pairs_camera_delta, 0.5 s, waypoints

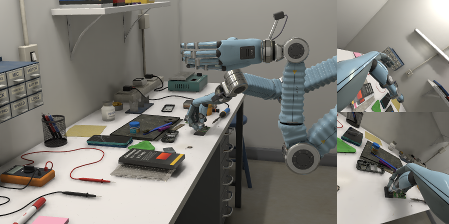R 113 53 1583, 3 97 24, -68 -16 72, 0, tips 16 83 125, 25 94 128, 7 94 127, -11 94 122, -27 96 106. L 102 -185 1192, -50 -20 84, 86 -20 47, 108, tips 16 -23 126, 25 -155 127, 7 -155 127, -11 -156 122, -28 -156 103. Camera 519, -3 -96 -27

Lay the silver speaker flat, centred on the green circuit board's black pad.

R: position x=-5 y=-7 z=-24 rotation rx=+0.0 ry=+0.1 rz=+0.0 grip=+11 thumb thumb_x=+0 thumb_y=-11 thumb_z=+2 index index_x=+2 index_y=+13 index_z=+0 middle middle_x=+0 middle_y=+8 middle_z=+0 ring ring_x=+0 ring_y=+15 ring_z=+0 little little_x=+0 little_y=+12 little_z=+1 | L: position x=+0 y=+0 z=+0
